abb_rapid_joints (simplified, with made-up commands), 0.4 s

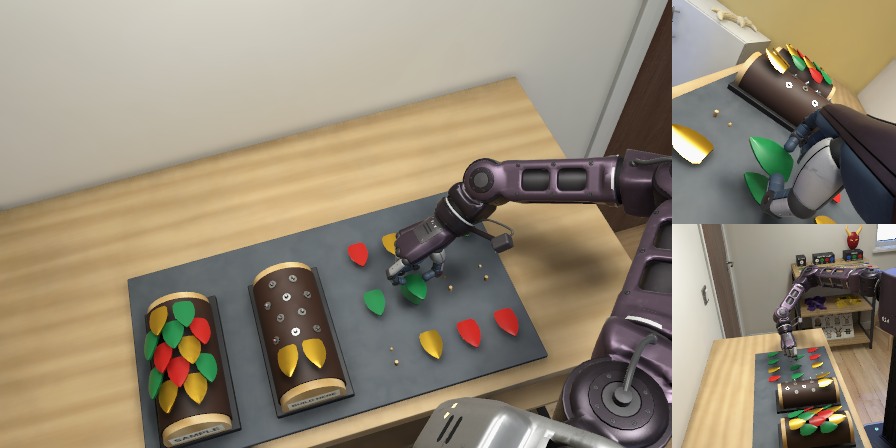R joints 85 78 -110 103 137 -43 -69, 401 -244 64, -7 25 -97, 42 89 19, 16, tips 14 19 91, 14 58 92, 5 37 55, -8 35 49, -18 34 45. Torso joints 680. Base. Camera 70 112 961, 46 -32 -83, -66 -75 -8
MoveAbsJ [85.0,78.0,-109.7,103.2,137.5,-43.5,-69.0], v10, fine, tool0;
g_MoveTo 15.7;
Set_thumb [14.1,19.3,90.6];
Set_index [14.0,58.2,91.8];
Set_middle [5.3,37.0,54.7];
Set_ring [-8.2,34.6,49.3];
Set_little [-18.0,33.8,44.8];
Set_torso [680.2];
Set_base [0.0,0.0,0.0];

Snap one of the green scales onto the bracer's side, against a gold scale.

MoveAbsJ [71.7,73.8,-98.4,106.2,158.6,-35.3,-86.9], v200, fine, tool0;
g_MoveTo 1.0;
Set_thumb [14.3,21.3,89.2];
Set_index [15.3,53.2,89.4];
Set_middle [5.3,37.0,55.0];
Set_ring [-8.3,34.8,49.0];
Set_little [-18.0,34.8,43.8];
Set_torso [682.5];
